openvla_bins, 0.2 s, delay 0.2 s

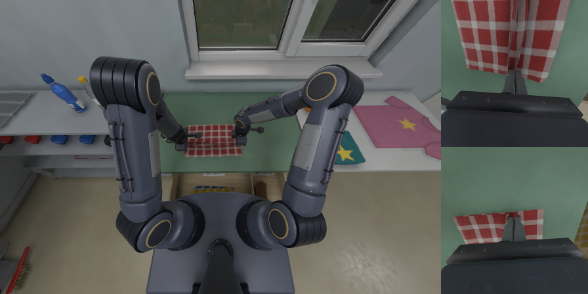R 99 -21 808, 0 45 89, 0 89 -45, 2. L -185 -16 803, 1 21 98, 0 98 -21, 2. Base. Head 0 60. Camera 1481, 0 -50 -87

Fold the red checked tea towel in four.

128 117 121 129 127 128 4 128 118 122 125 129 129 5 128 128 128 128 128
